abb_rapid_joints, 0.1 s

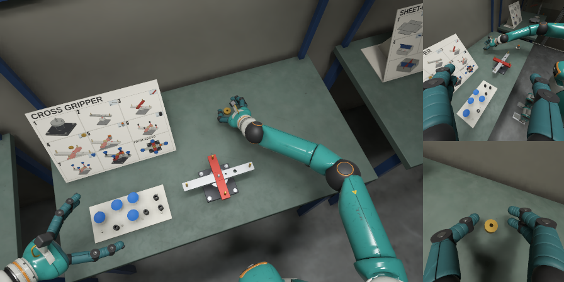R joints 84 35 -81 59 -145 35 -39, 774 -127 56, 83 10 -55, 27 -93 24, 50, tips 0 -34 146, 12 33 147, -12 33 146. L joints 36 73 35 105 -62 95 -108, 387 338 403, 45 -75 -48, -86 -51 -2, 126, tips 0 75 145, 12 -74 147, -12 -74 147. Torso joints 476. Base. Camera 198 133 1108, 39 -13 -91, -30 -95 1
T_ROB_R: MoveAbsJ [84.2,35.3,-81.2,58.6,-144.7,35.2,-38.8], vmax, fine, tool0;
T_ROB_R: g_MoveTo 50.1;
T_ROB_R: Set_thumb [0.0,-34.1,145.6];
T_ROB_R: Set_index [11.5,33.1,146.6];
T_ROB_R: Set_middle [-11.5,33.1,146.3];
T_ROB_L: MoveAbsJ [35.6,72.7,34.9,104.7,-61.6,94.5,-108.2], vmax, fine, tool0;
T_ROB_L: g_MoveTo 126.1;
T_ROB_L: Set_thumb [0.0,75.1,145.4];
T_ROB_L: Set_index [11.5,-74.1,146.5];
T_ROB_L: Set_middle [-11.5,-74.1,146.5];
Set_torso [476.1];
Set_base [0.0,0.0,0.0];

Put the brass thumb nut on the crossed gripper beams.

T_ROB_R: MoveAbsJ [82.6,33.7,-81.2,56.2,-147.0,33.7,-37.7], vmax, fine, tool0;
T_ROB_R: g_MoveTo 29.5;
T_ROB_R: Set_thumb [0.0,-21.9,145.5];
T_ROB_R: Set_index [11.5,20.9,146.6];
T_ROB_R: Set_middle [-11.5,21.3,146.2];
T_ROB_L: MoveAbsJ [35.6,72.7,34.9,104.8,-61.6,94.5,-108.2], vmax, fine, tool0;
Set_base [0.1,-0.1,0.0];
